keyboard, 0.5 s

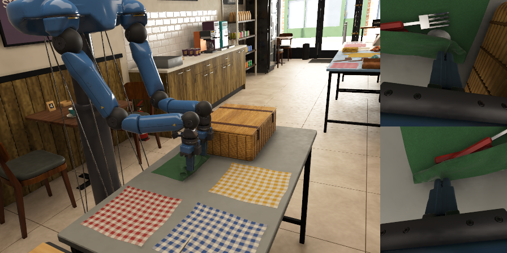R -44 610 1140, -7 100 4, 50 0 87, 2. L 19 608 1281, -7 100 4, 50 0 87, 2. Base. Camera 1451, -3 34 94, 100 7 0

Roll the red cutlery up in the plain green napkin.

R> a15 r16 w8 k7 l12 x2 L> a13 r13 w7 k7 l12 x2
